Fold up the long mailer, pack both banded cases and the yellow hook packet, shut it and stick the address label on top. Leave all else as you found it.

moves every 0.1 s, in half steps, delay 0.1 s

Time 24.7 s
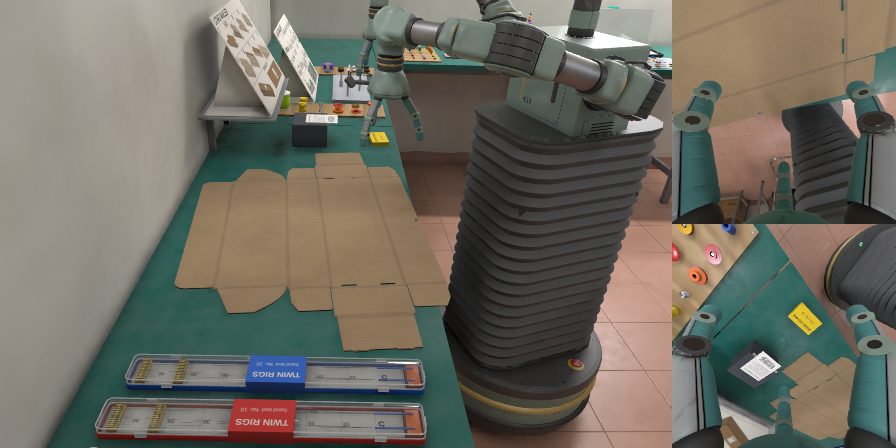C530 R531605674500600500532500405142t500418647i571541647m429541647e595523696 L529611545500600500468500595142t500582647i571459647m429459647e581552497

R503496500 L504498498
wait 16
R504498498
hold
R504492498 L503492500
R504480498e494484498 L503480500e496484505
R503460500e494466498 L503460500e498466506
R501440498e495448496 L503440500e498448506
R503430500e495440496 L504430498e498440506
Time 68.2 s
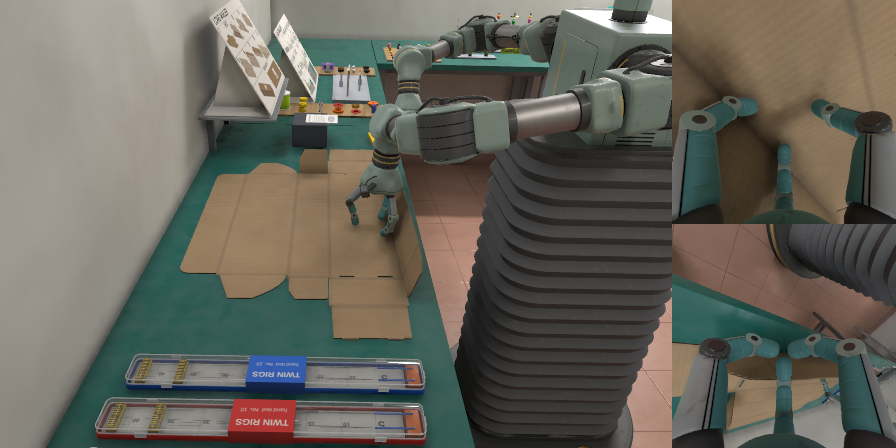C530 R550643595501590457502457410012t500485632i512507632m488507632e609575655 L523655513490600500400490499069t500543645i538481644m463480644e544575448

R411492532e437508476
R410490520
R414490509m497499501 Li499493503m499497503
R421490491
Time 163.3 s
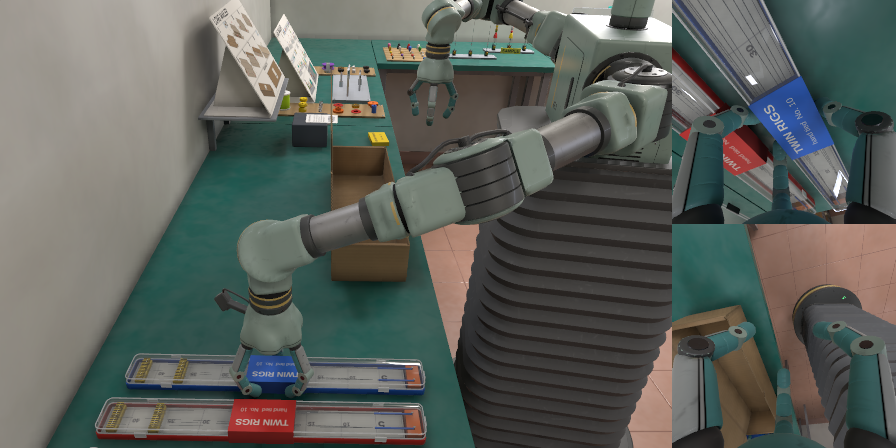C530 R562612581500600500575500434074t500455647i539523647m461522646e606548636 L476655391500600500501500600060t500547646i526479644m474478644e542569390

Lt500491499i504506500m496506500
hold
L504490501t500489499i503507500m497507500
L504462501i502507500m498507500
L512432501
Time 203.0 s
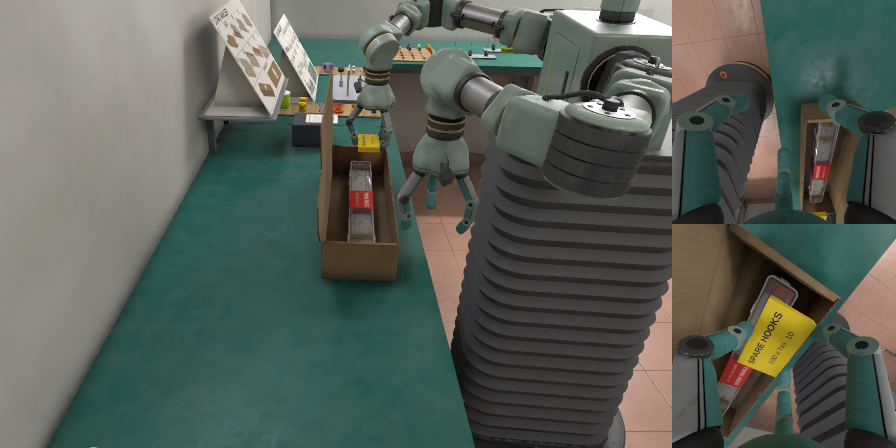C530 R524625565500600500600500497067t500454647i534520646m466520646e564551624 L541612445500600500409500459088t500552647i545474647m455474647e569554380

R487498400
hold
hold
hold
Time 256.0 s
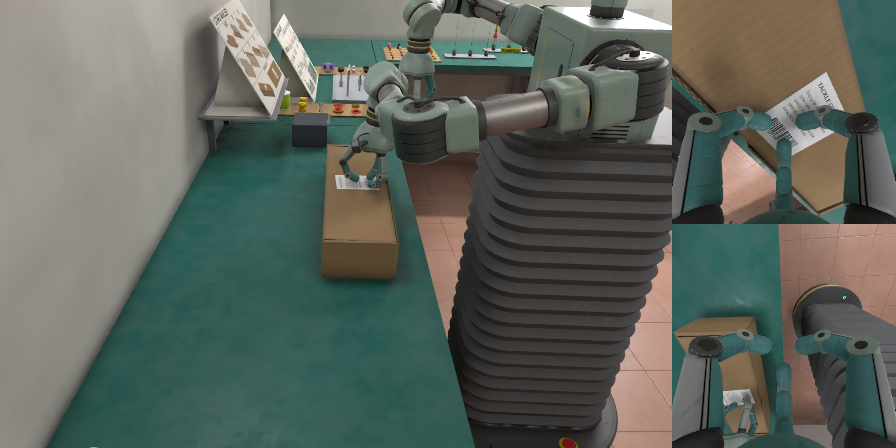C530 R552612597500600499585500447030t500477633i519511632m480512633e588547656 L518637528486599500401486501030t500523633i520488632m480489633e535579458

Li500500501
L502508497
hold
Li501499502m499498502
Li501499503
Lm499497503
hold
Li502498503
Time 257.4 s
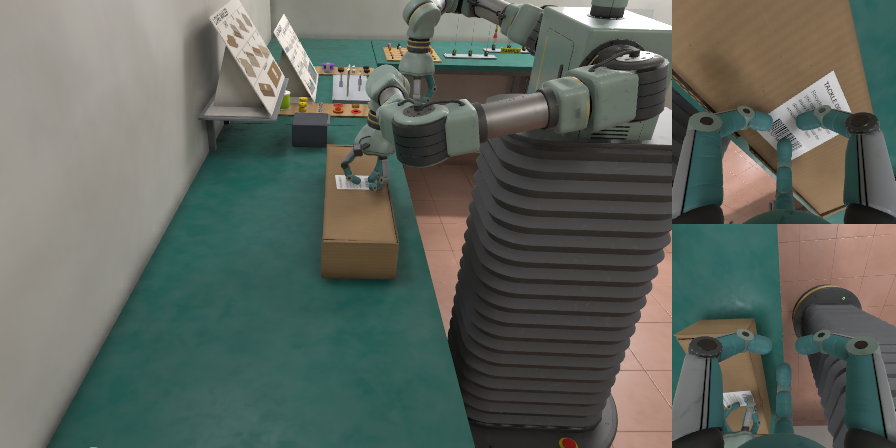C530 R552612597500600500584500446030t500477633i519511632m480512633e588547656 L518638528486599500401486501029t500523633i519489632m481489632e536580458

Lm498495503
Rt500498500i503502500m498501500 L502508497t500502500i505496503m496494503
Rt500491501i510506502m491505502 L502480494t500510501i514491504m487489504
Rt500488506i517510512m484509511 L506446489t500513507i525485514m475482514
Rt500483513i516510514m484510513 L516424457500492497500t500519514i529483516m471481516
Rm489507510 L531418415501484496500i519489511m475485511
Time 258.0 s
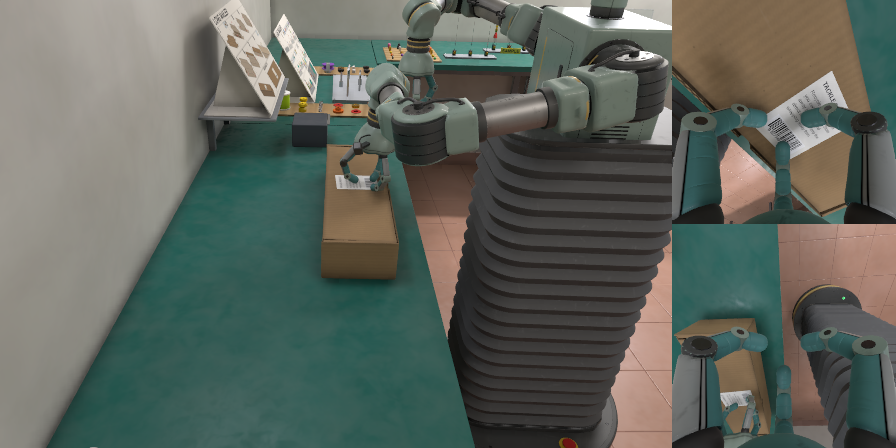C530 R552612597500600500584500446047t500469635i528516636m472516637e588547656 L518636527486599500401486501050t500531635i530482638m472481638e535579457

Rm495503504 L545430372502476494500i501500502m496499503
Rt500497502 L555444347502472494500t500504502i492505499m507507499
L559454335502470491500t500501499m510509498
Rt500498500 L559460332502470491500t500500499
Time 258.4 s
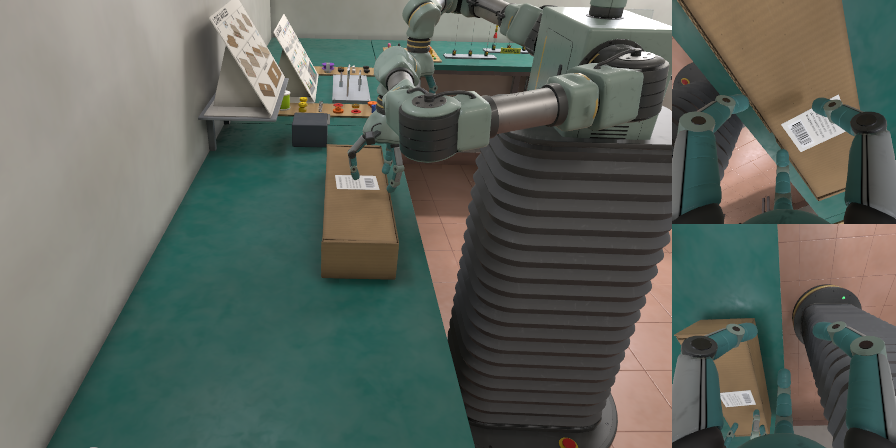C530 R552612597500600500584500446072t500457647i539523647m461523646e588547656 L523626513488599500401488492083t500545648i543475647m454472648e537572443

L559460332500470490500m503502499
L559462332500470490500i499501500
L560462331500468490500
L563462330502468491500
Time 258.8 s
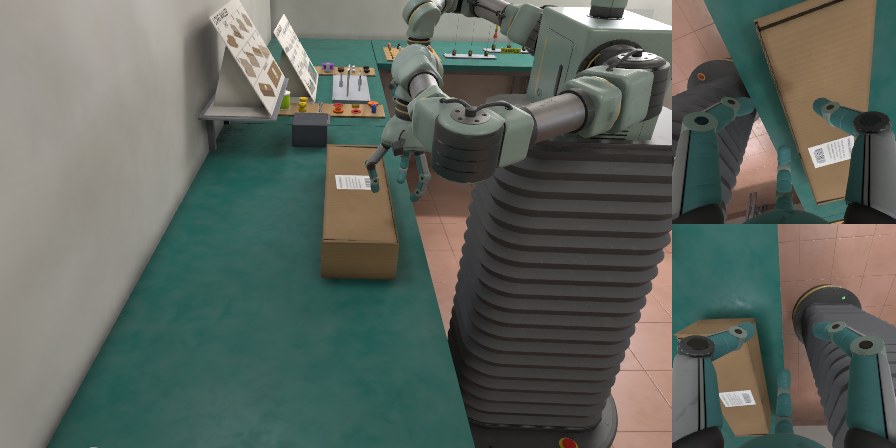C530 R552612597500600500584500446074t500455647i539523647m461523646e589547656 L532620488493600499403493476075t500545647i539477647m460477646e547569419

L563462330502468491500
R501498498 L560462334502470491500
L548470372502476491500
L532480421
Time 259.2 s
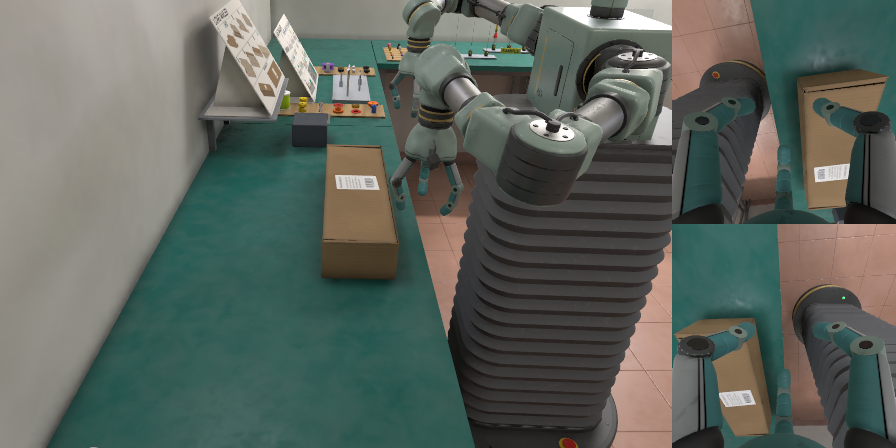C530 R552612597500600500584500446074t500455647i539523647m461523646e589547656 L541614462497600500408497460075t500545647i539477647m461477646e566566397

hold
hold
L501498498
hold
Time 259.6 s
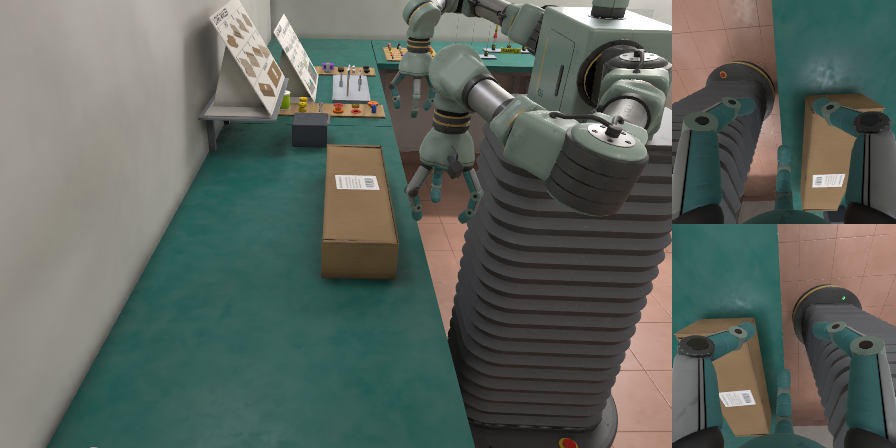C530 R552612596500600500584500446074t500455647i539523647m461523646e588547656 L545612452500600500411500455075t500545647i539477647m461477646e576564390

hold
hold
hold
R504498501
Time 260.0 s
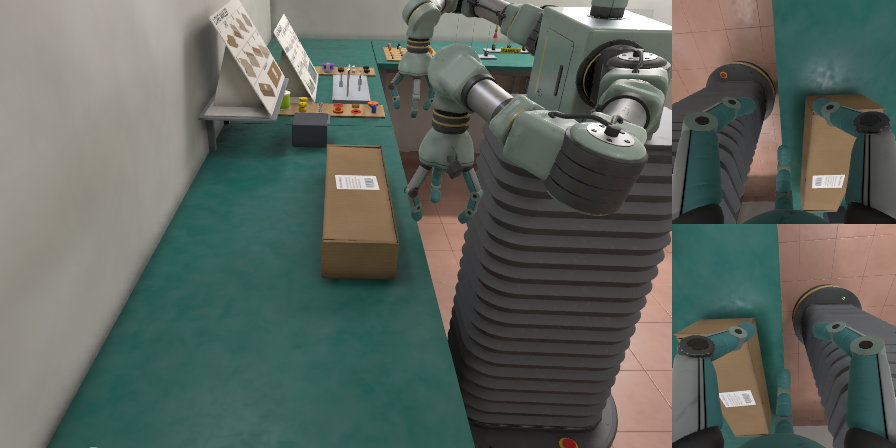C530 R552612597500600500584500446074t500455647i539523647m461523646e588547656 L545612452500600500411500454075t500545647i539477647m461477646e576564390

hold
hold
hold
hold
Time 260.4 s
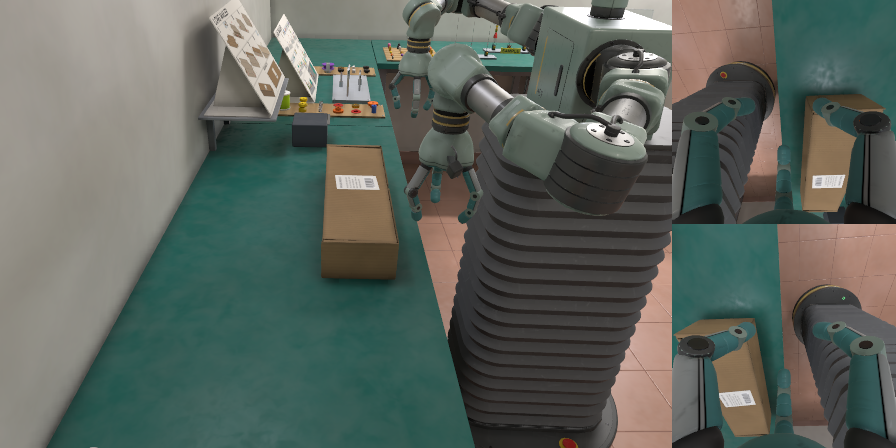C530 R552612597500600500584500446074t500455647i539523647m461523646e589547656 L545612452500600500411500455075t500545647i539477647m461477646e576564390

R503496500
hold
hold
hold
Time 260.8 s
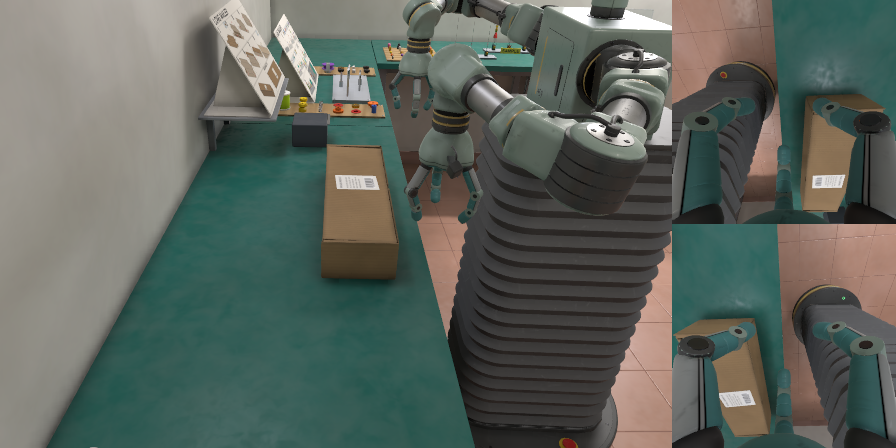C530 R552612597500600500584500446074t500455647i539523647m461523646e589547656 L545612452500600500411500455075t500545647i539477647m461477646e576564390

done
